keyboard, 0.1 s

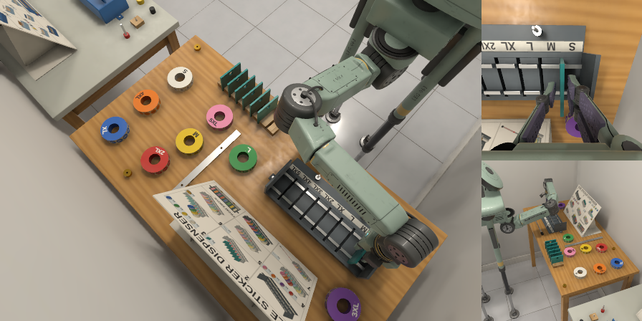R 306 830 39, 1 100 -1, 72 -1 -70, 20. Base. Camera 904, -3 94 34, 100 3 0

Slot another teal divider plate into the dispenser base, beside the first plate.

> a1 r15 w2 e1
